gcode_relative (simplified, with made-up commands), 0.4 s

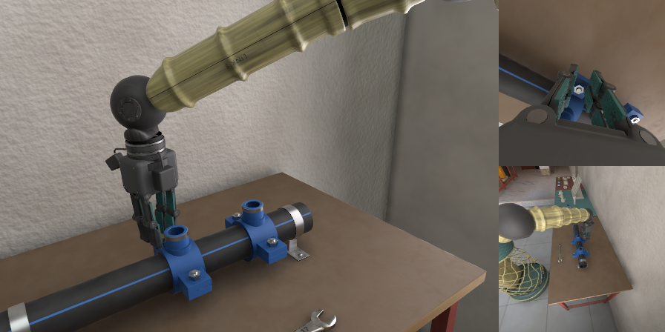R 854 28 97, 0 0 -100, 32 -95 0, 24. Camera 250 182 453, 80 -46 -37, -51 -86 -4

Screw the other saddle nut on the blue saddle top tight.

G91 G1 X-9.7 Y9.7 Z0.1 A-0.1 B0.0 C46.7 S24.1
